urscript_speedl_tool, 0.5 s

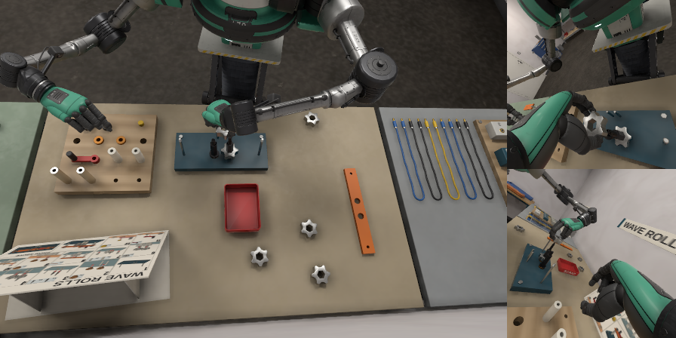R -337 706 416, 45 86 -23, 77 -51 -39, 19, tips 15 23 124, 15 71 126, 6 43 74, -10 40 66, -22 39 60. L -15 736 451, 1 100 0, 58 -1 -82, 40, tips 15 -19 124, 23 -75 125, 6 -73 125, -10 -42 56, -22 -42 51. Base. Camera 924, 9 91 40, 100 -9 0

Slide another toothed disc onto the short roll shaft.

speedl(in_tool([0.000, 0.000, 0.000, 0.00, 0.00, 0.00]), a=5) # right
rq_move(205) # right
set_thumb([0.000, 0.000, 0.000]) # right
set_index([0.000, 0.000, 0.000]) # right
set_middle([0.000, 0.000, 0.000]) # right
set_ring([0.000, 0.000, 0.000]) # right
set_little([0.000, 0.000, 0.000]) # right
speedl(in_tool([-0.050, -0.027, 0.053, 0.01, 0.00, 0.12]), a=5) # left
rq_move(188) # left
set_thumb([0.000, 0.000, 0.000]) # left
set_index([0.000, 0.000, 0.000]) # left
set_middle([0.000, 0.000, 0.000]) # left
set_ring([0.000, 0.000, 0.000]) # left
set_little([0.000, 0.000, 0.000]) # left
set_base([0.000, 0.000, 0.000])
